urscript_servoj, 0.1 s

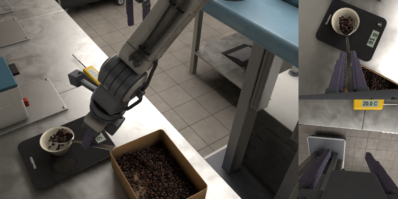R joints 23 17 140 0 23 -23, 532 -293 1082, 0 0 -100, 0 -100 0, 80. L joints -13 56 84 42 29 97, 825 -20 1014, 21 -38 -90, -87 -49 0, 11. Torso joints 877. Camera 960 450 1558, -40 -63 -67, -85 53 0
servoj([0.4051, 0.2967, 2.4520, -0.0007, 0.3928, -0.4045]) # right
rq_move(0) # right
servoj([-0.2243, 0.9727, 1.4646, 0.7259, 0.5090, 1.7004]) # left
rq_move(220) # left
set_torso([0.877])

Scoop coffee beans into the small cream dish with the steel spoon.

servoj([0.4058, 0.2967, 2.4519, 0.0000, 0.3929, -0.4058]) # right
servoj([-0.2826, 0.9922, 1.3086, 0.3288, 0.6584, 2.1320]) # left
rq_move(255) # left
